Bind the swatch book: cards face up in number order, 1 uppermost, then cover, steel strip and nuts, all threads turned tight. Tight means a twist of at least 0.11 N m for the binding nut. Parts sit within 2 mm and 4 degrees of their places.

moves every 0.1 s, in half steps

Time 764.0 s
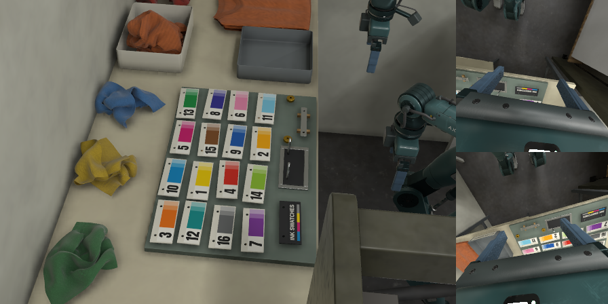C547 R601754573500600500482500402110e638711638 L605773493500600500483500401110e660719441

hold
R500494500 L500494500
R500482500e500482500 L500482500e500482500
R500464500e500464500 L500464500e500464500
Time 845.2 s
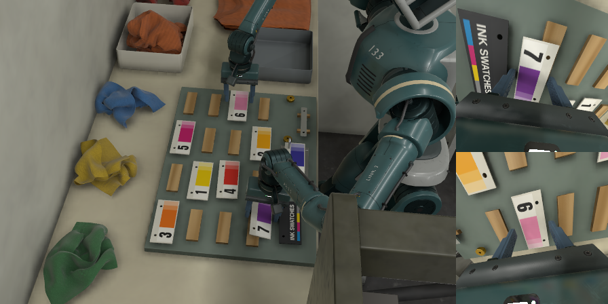C547 R516824609500600500401500510066e557734663 L529831501488599501401488510066e565755435

hold
hold
hold
hold
L500492500
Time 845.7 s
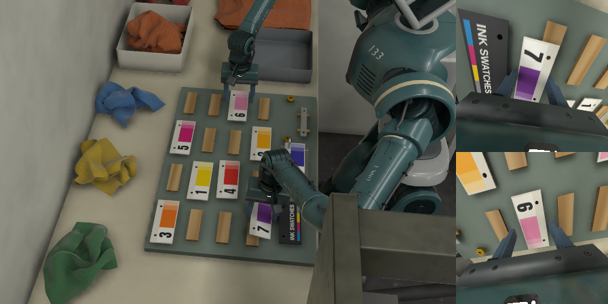C547 R516824609500600500401500510066e557734663 L529831501488599501401488510057e565755435

L500480500
L495470488499498497500
L485468468500496491500
L477480453500496487500
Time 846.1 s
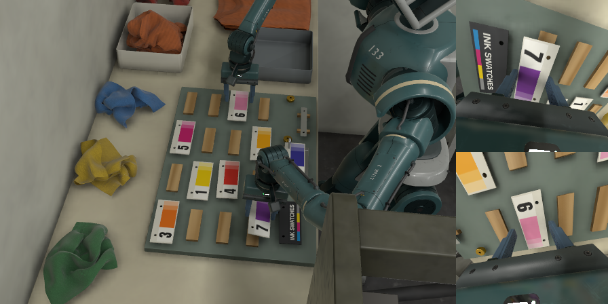C547 R516824609500600500401500510066e557734663 L527825496492600501401492508057e567752433

L472498444499496484500
L478516455498496486500
L487524478
L496522494
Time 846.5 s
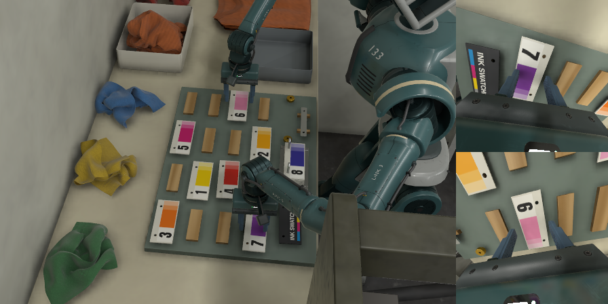C547 R516824609500600500401500510066e557734663 L523828489500600500400500506051e567752433

L500512500
hold
hold
hold
L504496502500506500517
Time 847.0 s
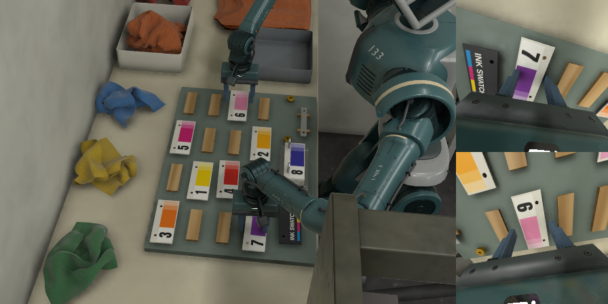C547 R516824609500600500401500510066e557734663 L523829489500600500400500506051e567752433

L506494501500510500500
L508494502500508500500
L508496502
L504500500
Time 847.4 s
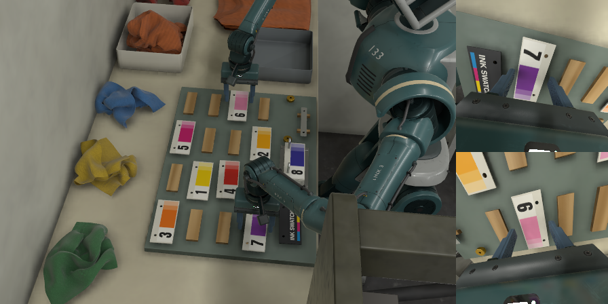C547 R516824609500600500401500510066e557734663 L525828489500600500401500511068e568752432

L502504501
L500510500
L500514500
L500512500
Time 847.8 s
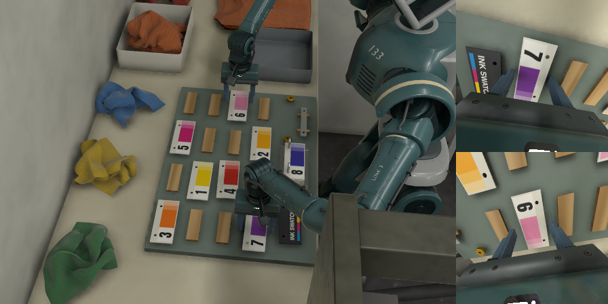C547 R516824609500600500401500510066e557734663 L525830489500600500401500511068e568752433

hold
L500502500
L500502500500500500484
hold
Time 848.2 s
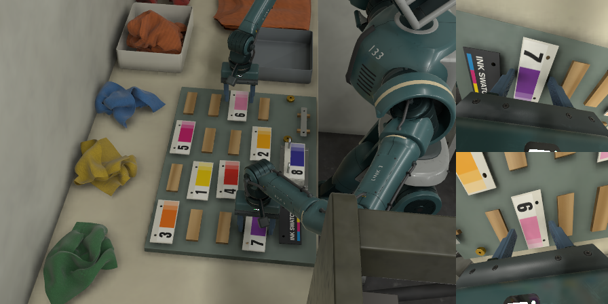C547 R516824609500600500401500510066e557734663 L525831489500600500401500511068e568753433

hold
hold
hold
hold
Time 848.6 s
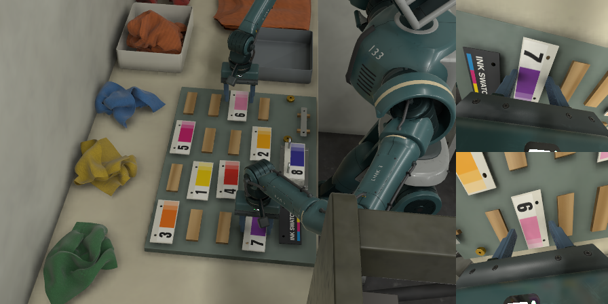C547 R516824609500600500401500510066e557734663 L525831489500600500401500511057e568753433

L500496500
L501482503
L503464508
L513448527
